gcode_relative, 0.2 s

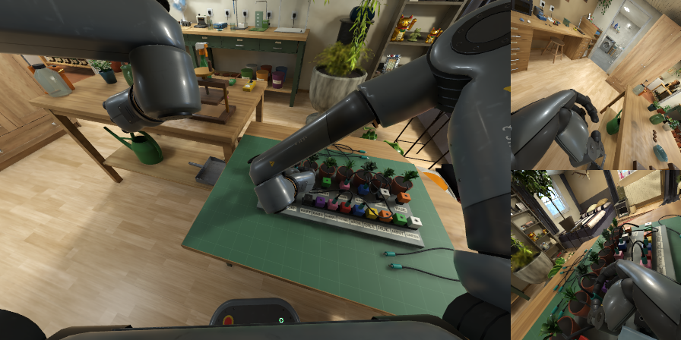R 519 -148 101, 87 5 -49, -6 -98 -19, 0, tips 18 34 108, 25 56 108, 6 45 64, -14 43 56. L 507 242 344, 90 19 -40, 31 -91 27, 5, tips 17 -31 108, 25 -61 109, 6 -44 75, -13 -40 66. Base. Head -1 47. Camera 129 -2 527, 68 -2 -74, -3 -100 0

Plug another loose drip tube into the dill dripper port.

T1 G91 G1 X0.0 Y0.0 Z0.0 A0.0 B0.0 C0.0 S0.5
T2 G91 G1 X0.0 Y0.0 Z0.0 A0.0 B0.0 C0.0 S4.4
